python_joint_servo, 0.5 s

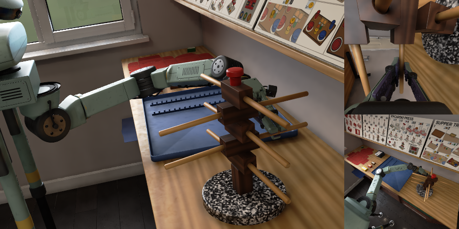R joints -25 92 77 88 56 41 -59, 771 -406 155, 7 -92 -38, -7 37 -92, 10. Torso joints 588. Base. Camera 384 -1121 564, 19 90 -39, 96 -26 -13
arm.servo_j([-0.434, 1.612, 1.351, 1.539, 0.985, 0.714, -1.024])
arm.gripper.move(0.010)
torso.move(0.588)
base.move(0.000, 0.000, 0.000)

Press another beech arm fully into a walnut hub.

arm.servo_j([-0.434, 1.611, 1.351, 1.539, 0.984, 0.716, -1.023])
arm.gripper.move(0.024)
